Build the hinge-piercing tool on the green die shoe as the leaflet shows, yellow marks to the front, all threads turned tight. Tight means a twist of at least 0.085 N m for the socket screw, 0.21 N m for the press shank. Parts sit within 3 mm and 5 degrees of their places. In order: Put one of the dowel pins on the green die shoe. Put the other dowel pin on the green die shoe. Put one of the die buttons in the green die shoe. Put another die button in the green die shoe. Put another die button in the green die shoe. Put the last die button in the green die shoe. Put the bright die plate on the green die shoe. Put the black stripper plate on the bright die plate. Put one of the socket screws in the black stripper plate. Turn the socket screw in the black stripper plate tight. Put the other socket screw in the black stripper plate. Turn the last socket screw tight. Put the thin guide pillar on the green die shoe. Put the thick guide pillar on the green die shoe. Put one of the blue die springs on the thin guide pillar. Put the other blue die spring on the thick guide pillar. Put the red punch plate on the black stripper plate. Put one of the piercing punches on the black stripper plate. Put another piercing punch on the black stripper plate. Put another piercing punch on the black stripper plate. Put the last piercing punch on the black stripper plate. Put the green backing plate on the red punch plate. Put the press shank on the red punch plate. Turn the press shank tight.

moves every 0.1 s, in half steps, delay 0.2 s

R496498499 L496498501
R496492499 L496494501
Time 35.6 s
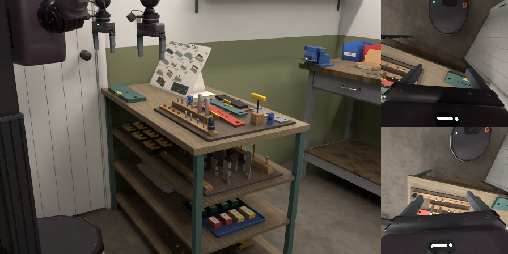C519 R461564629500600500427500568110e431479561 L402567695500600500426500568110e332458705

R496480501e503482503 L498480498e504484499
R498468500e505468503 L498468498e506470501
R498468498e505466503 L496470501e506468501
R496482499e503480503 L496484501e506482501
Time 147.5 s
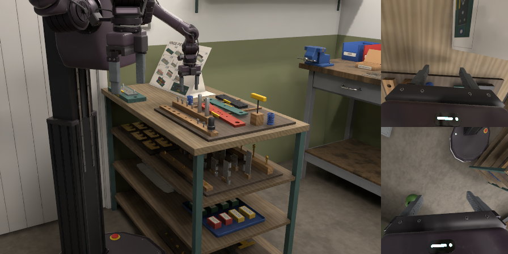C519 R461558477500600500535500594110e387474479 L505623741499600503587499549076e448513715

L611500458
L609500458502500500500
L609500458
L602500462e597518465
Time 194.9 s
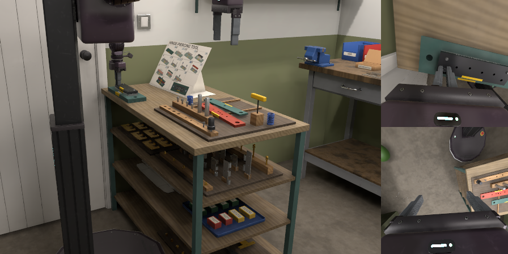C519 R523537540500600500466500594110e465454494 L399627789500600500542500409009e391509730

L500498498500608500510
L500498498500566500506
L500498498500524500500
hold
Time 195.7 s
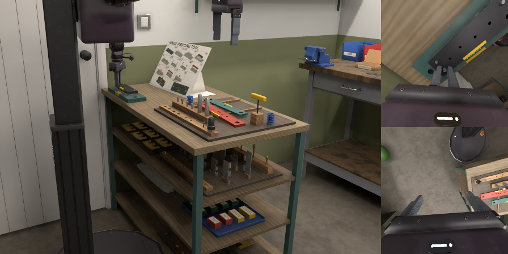C519 R523537540500600500466500594110e465454494 L399627789500600500469500405015e391508730

L498498498500450500500
L498498498500400500500
L499498496500384500500
L500496498502384500500
L498496498502382500500
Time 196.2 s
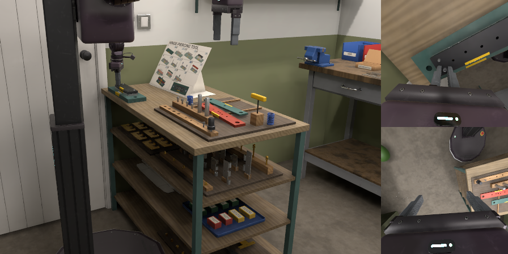C519 R523537540500600500466500594110e465454494 L399627789500600500517500401015e391509730

L497498497500382500500
L499498496500384500500
L500498498500384500500
L500498498500382500500
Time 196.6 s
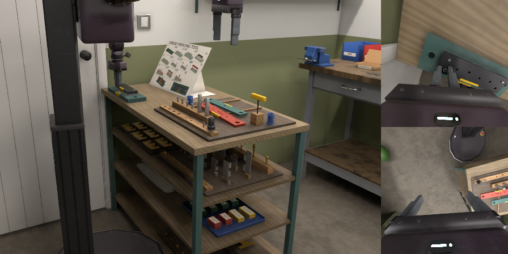C519 R523537540500600500466500594110e465454494 L399627789500600500592500461015e390509729

L499498496500382500500
L499498496500384500500
L500496498500382500500
L500496498500382500500
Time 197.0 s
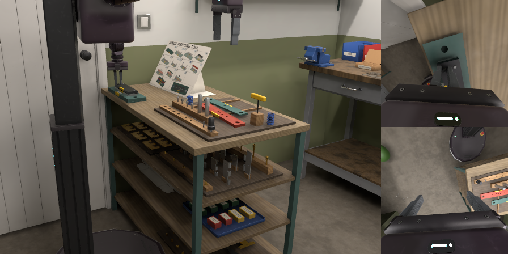C519 R523537540500600500466500594110e465454494 L399627789500600500593500538015e390509729

L497498497500384500500e502496502
L497498497500384500500
L500496498500382500500
L497498497500382500500
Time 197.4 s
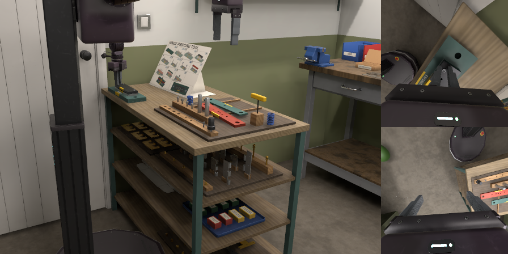C519 R523538540500600500466500594110e465454494 L399627789501600500518500598015e390509729

L499498496500384500500
L500496498500384500500
L500498498500382500500
L497498497500382500500
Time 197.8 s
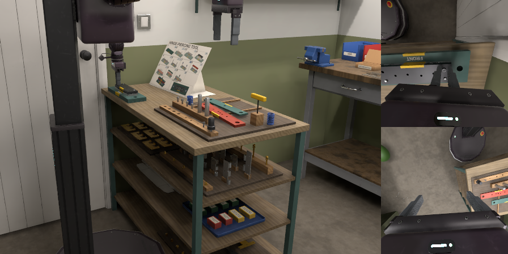C519 R523537540500600500466500594110e465454494 L399627789500600500443500582015e389510729

L497498497500382500500
L499496496500384500500
L499498496500392500485
L499498496500434500500
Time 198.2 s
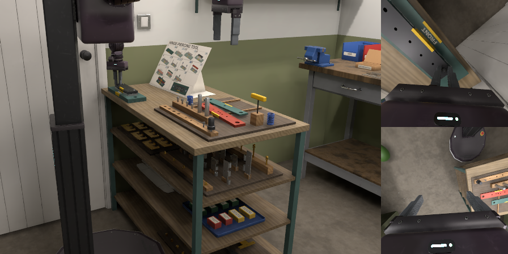C519 R523537540500600500466500594110e465454494 L399627789500600500400500506015e389510729

L500498498500478500500
L500496498500496500500
hold
hold
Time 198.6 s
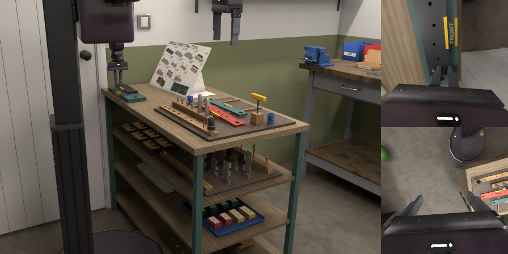C519 R523537540500600500466500594110e465454494 L399627789500600500406500466009e389511729

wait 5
L499494496
hold
hold
hold
